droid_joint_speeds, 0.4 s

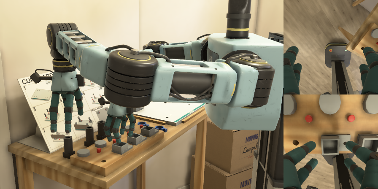R joints 80 43 -91 116 -100 87 13, 404 -121 60, -1 -1 -100, -49 -87 1, 52, tips 19 -34 131, 19 34 131, -19 34 131, -19 -34 131. L joints 97 31 -84 86 -85 100 -35, 513 123 208, 0 0 -100, 0 -100 0, 112, tips 19 66 131, 19 -66 131, -19 -66 131, -19 66 131. Torso joints 737. Base. Camera 263 955 512, 6 -96 -27, -100 -6 0

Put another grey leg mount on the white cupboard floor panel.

[-0.01, 0.00, -0.01, -0.01, -0.01, -0.01, 0.00, 0.53, 0.000, 0.000, 0.000, 0.000, 0.000, 0.000, 0.000, 0.000, 0.000, 0.000, 0.000, 0.000, 0.00, 0.00, 0.00, 0.00, 0.00, 0.00, 0.00, 0.00, 0.000, 0.000, 0.000, 0.000, 0.000, 0.000, 0.000, 0.000, 0.000, 0.000, 0.000, 0.000, 0.000, 0.000, 0.000, 0.000]
